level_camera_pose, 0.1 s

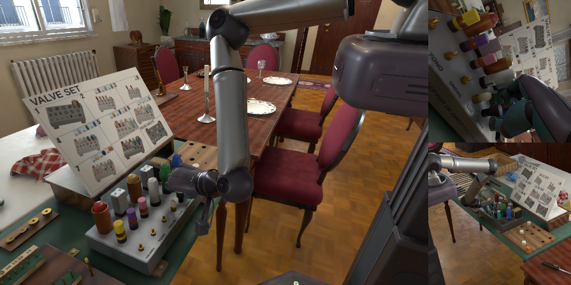R -88 458 526, -13 81 57, -92 -31 22, 16, tips 15 25 124, 15 68 126, 6 45 63, -10 41 57, -22 42 51. Base. Camera 558, 1 49 87, 100 -2 0
R478615382487581557408469522016t500500500i500500500m500500500r500500500l500500500 B500500500

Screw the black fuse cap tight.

R479615382457581540411470465018t500499500i500503500m500499503r500500502l501499501
